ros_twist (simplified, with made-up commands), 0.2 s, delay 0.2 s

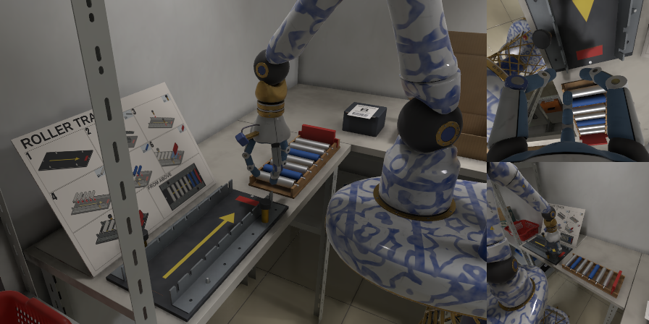R 375 -33 100, 0 0 -100, 52 -85 0, 43, tips 0 -29 147, 26 15 147, -25 14 147. Base. Camera 186 778 562, 26 -85 -46, -96 -29 -2

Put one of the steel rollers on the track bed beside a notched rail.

twist: {linear: {x: 0.007, y: -0.058, z: 0.000}, angular: {x: -0.03, y: 0.02, z: 1.66}}
gripper: {position: 0.043}
thumb: {thumb_x: 0.000, thumb_y: 0.000, thumb_z: 0.000}
index: {index_x: 0.000, index_y: 0.000, index_z: 0.000}
middle: {middle_x: 0.000, middle_y: 0.000, middle_z: 0.000}
cmd_vel: {linear: {x: 0.000, y: 0.000}, angular: {z: 0.00}}
